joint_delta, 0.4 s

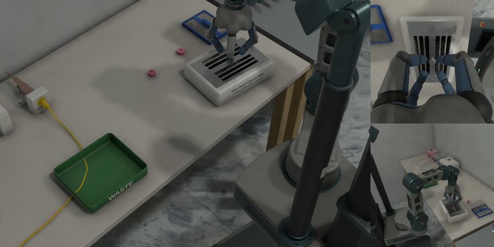R joints 52 -72 -3 108 0 75 -117, 451 -26 114, 0 0 -100, -73 68 0, 39, tips 0 -29 157, 29 0 158, 0 29 157, -29 0 157. Torso joints 419. Camera -535 851 1290, 53 -39 -75, -58 -81 1

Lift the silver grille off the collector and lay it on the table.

R505493516543499441503489t500506500i493500500m500493500r507500500
